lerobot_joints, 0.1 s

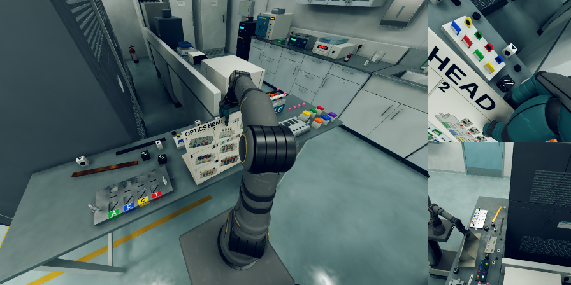R joints 40 11 15 86 7 65 -30, 458 -165 261, -29 -1 -96, 96 3 -29, 0, tips 14 34 104, 18 43 105, 7 44 105. Torso joints 583. Base. Camera 11 122 677, 62 -31 -72, -45 -89 0
{"j1.pos": 39.7, "j2.pos": 11.1, "j3.pos": 14.6, "j4.pos": 86.2, "j5.pos": 7.1, "j6.pos": 65.2, "j7.pos": -29.6, "grip.pos": 0, "thumb_x.pos": 13.6, "thumb_y.pos": 34.3, "thumb_z.pos": 103.9, "index_x.pos": 18.4, "index_y.pos": 43.2, "index_z.pos": 105.3, "middle_x.pos": 7.3, "middle_y.pos": 44.2, "middle_z.pos": 104.6, "t1.pos": 583.1, "forward.pos": 0.0, "left.pos": 0.0, "turn_left.pos": 0.0}

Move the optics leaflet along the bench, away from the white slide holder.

{"j1.pos": 40.0, "j2.pos": 10.3, "j3.pos": 14.4, "j4.pos": 83.9, "j5.pos": 7.3, "j6.pos": 68.6, "j7.pos": -29.6, "grip.pos": 0, "thumb_x.pos": 18.5, "thumb_y.pos": 65.3, "thumb_z.pos": 86.9, "index_x.pos": 15.2, "index_y.pos": 22.1, "index_z.pos": 93.5, "middle_x.pos": 4.3, "middle_y.pos": 32.2, "middle_z.pos": 98.6, "t1.pos": 583.2, "forward.pos": 0.0, "left.pos": 0.0, "turn_left.pos": 0.0}
